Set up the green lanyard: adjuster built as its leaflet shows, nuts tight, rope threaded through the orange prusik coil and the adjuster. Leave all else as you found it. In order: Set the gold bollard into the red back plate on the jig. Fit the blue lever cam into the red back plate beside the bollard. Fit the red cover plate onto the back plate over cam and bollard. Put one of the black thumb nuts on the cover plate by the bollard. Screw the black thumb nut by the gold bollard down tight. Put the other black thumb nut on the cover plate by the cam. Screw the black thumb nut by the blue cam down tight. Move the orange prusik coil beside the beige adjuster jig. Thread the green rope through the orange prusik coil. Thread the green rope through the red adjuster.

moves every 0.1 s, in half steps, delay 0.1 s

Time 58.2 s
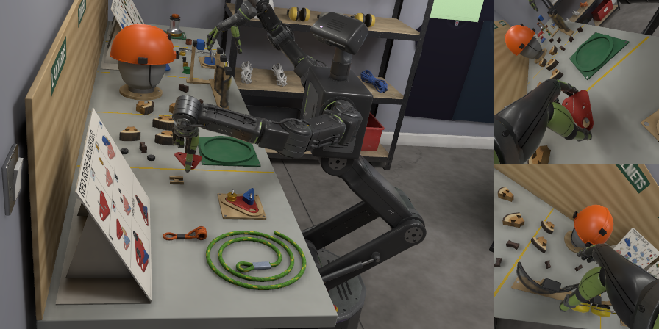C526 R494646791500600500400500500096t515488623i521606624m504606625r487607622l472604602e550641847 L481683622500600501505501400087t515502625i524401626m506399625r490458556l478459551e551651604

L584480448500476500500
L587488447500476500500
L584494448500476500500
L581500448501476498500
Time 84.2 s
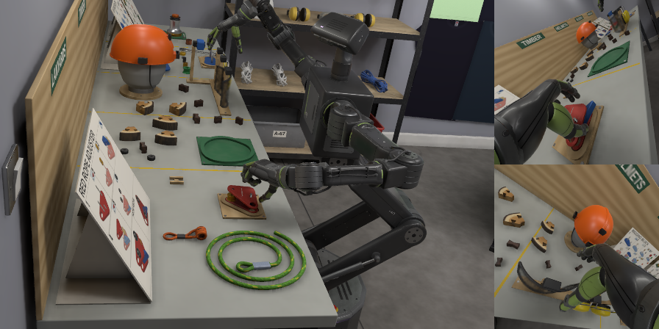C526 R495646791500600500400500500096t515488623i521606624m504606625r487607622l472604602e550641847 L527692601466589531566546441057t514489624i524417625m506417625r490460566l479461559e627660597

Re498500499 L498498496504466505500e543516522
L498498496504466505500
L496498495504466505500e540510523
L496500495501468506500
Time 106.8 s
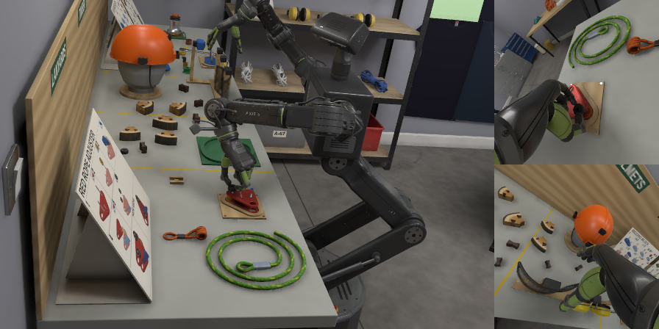C526 R495646791500600500400500500096t515488623i521606624m504606625r487607622l472604602e550641847 L512693601500600500428500570010t518471607i518437607m506455564r490457557l478458551e566633600

Lt499492496i501509497m500500499r500499499
hold
hold
hold
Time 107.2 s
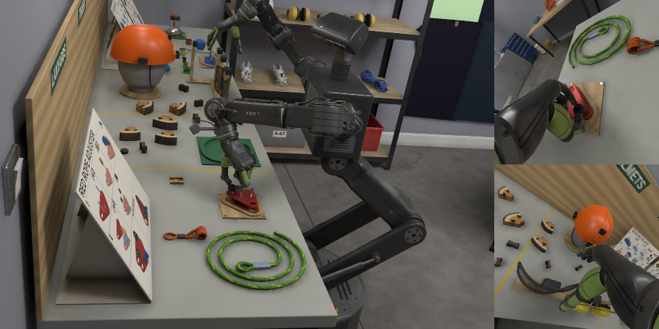C526 R495646791500600500400500500096t515488623i521606624m504606625r487607622l472604602e550641847 L512692600500600500428500569010t517471607i518437608m506455563r490457556l478458551e566633600

L501484498
L503472500
L502476501
hold
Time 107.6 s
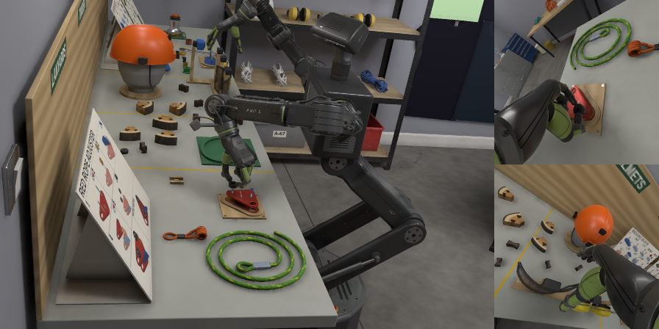C526 R495646791500600500400500500096t515488623i521606624m504606625r487607622l472604602e550641847 L512689600500600500428500569010t517471607i518437609m506455563r490457556l478458551e567632601

hold
hold
L502500501
L503504500
L503510500500502500500
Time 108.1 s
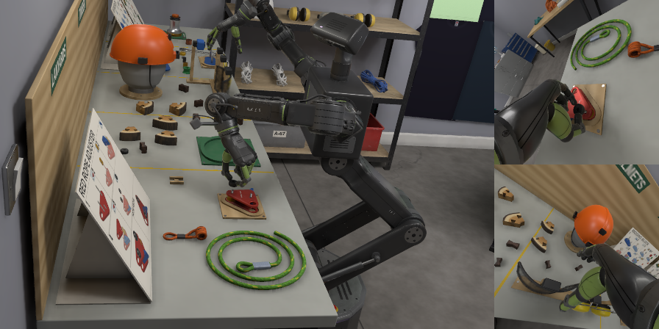C526 R495646791500600500400500500096t515488623i521606624m504606625r487607622l472604602e550641847 L512689600500600500428500569010t517471607i518437609m506455563r490457556l478458551e567632601

L503510500
L501510498
L500508500
L500508500
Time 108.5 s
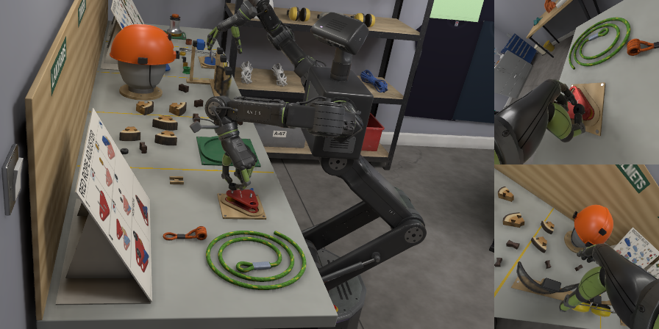C526 R495646791500600500400500500096t515488623i521606624m504606625r487607622l472604602e550641847 L512692600500600500429500570010t517471607i518437609m506455563r490457556l478458551e567633600

L502510501e498496503
L502510501
L502508501
L500508500t501491496i502510495
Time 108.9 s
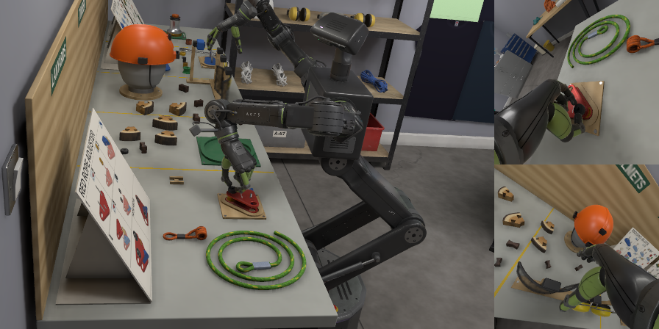C526 R495646791500600500400500500096t515488623i521606624m504606625r487607622l472604602e550641847 L512694600500600500429500570010t516471607i518437608m506455563r490457556l478458551e566633600

L500498500
hold
hold
hold
hold
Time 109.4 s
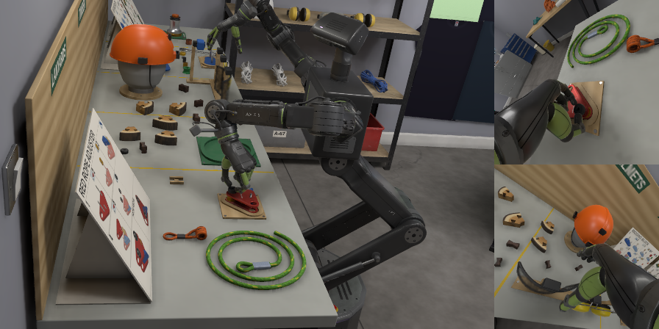C526 R495646791500600500400500500096t515488623i521606624m504606625r487607622l472604602e550641847 L512694600500600500429500570010t517471607i518437608m506455563r490457556l478458551e566633600

hold
L501498498500514500500
L501500498500530500500t501489494i502512494
L501500498499536502500t501488494i502513494
L500500497499536502500
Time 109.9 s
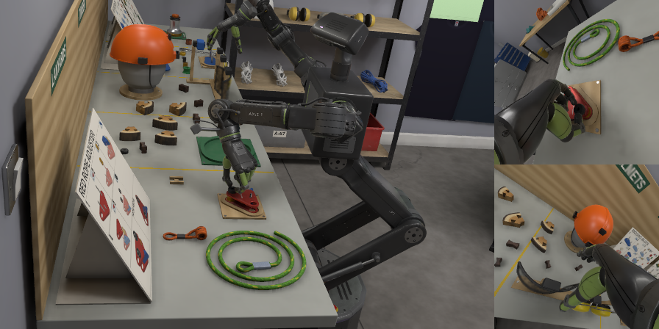C526 R495646791500600500400500500096t515488623i521606624m504606625r487607622l472604602e550641847 L512694600500600500442500581010t517471607i518437608m506455563r490457556l478458551e569634599

L500500497500536500500
L500500497500536500500
L500500497500536500500
L498500496500538500500
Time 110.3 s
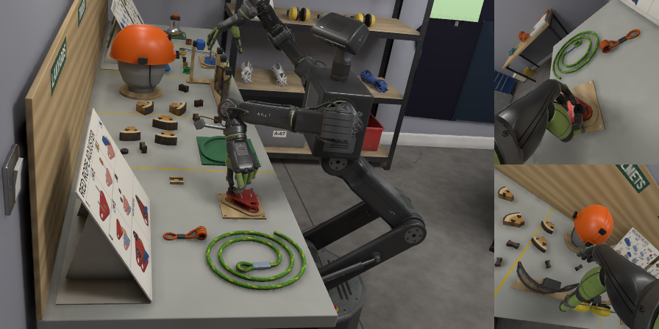C526 R495646791500600500400500500096t515488623i521606624m504606625r487607622l472604602e550641847 L512694600500600500466500594010t516471607i518437609m506455563r490457556l478458551e574636597

L498502496500536500500e526526485
L498502496500536500500
L498502496500536500500t502489495i503512494e528538483
L498502496502536501500
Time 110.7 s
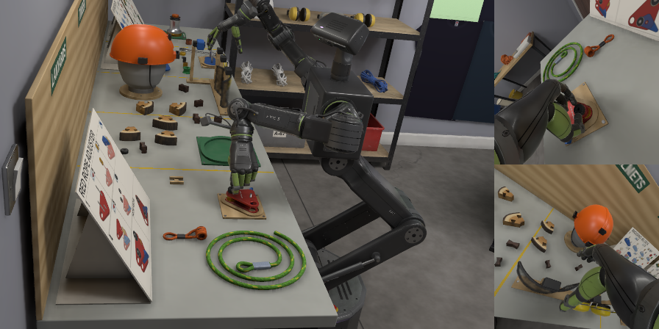C526 R495646791500600499400500500096t515488623i521606624m504606625r487607622l472604602e550641847 L512693599500600499492501600010t516471607i518437609m506455563r490457556l478458551e580642593

L498502496502536501500
L495502496500536500500t501490495i501511494e528534489
L495504496500536500500
L495504496500536500500
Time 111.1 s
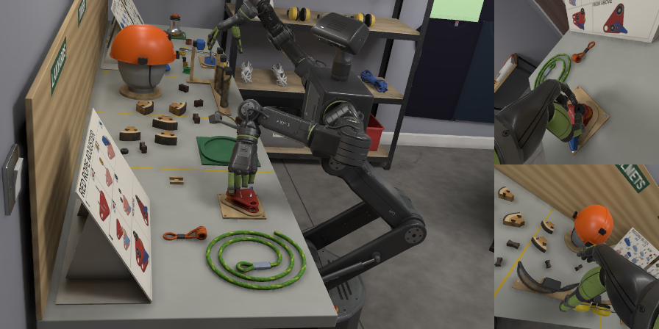C526 R495646791500600500400500500096t515488623i521606624m504606625r487607622l472604602e550641847 L512693599500600500519500598010t517471607i518437609m506455563r490457556l478458551e586649591

L495504496500536500500
L495504496500534500500
L497504498502522501500
hold
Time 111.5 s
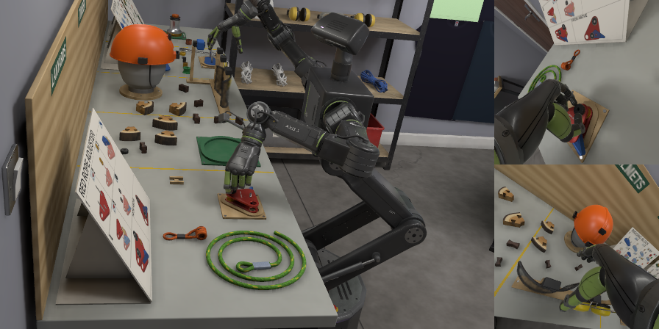C526 R495646791500600499400500500096t515488623i521606624m504606625r487607622l472604602e550641847 L512693599500600500541500591010t516471607i518437609m506455563r490457556l478458551e592654590

hold
L498500499500500500500
hold
hold
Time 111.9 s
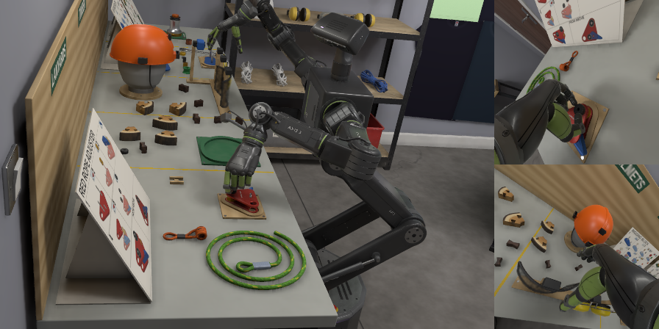C526 R495646791500600500400500500096t515488623i521606624m504606625r487607622l472604602e550641847 L512693599500600500542500591010t517471607i518437609m506455563r490457556l478458551e592655590

hold
L500500500500500500500
hold
hold
L498498499
